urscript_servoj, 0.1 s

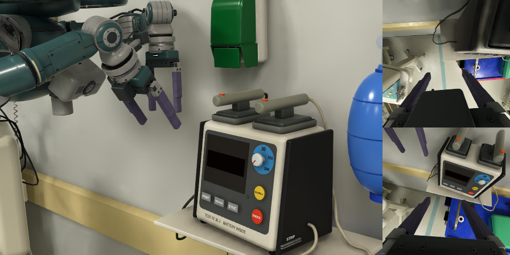R joints 29 71 -18 121 -87 73 -16, 347 -205 1386, 35 50 -79, 81 -59 -1, 80. L joints 91 14 -80 86 91 -97 119, 349 18 1375, 0 -6 -100, 73 -69 4, 80. Torso joints 938. Camera 424 -1229 1585, -1 98 -21, 100 0 -4
servoj([0.5144, 1.2460, -0.3087, 2.1057, -1.5129, 1.2794, -0.2864]) # right
rq_move(0) # right
servoj([1.5850, 0.2427, -1.4039, 1.5076, 1.5900, -1.6857, 2.0801]) # left
rq_move(0) # left
set_torso([0.938])

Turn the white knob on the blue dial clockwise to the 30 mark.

servoj([0.4453, 1.0686, -0.2106, 1.9319, -1.5294, 1.1657, -0.4582]) # right
servoj([1.5863, 0.2430, -1.4027, 1.5072, 1.5918, -1.6874, 2.0797]) # left
set_torso([0.937])
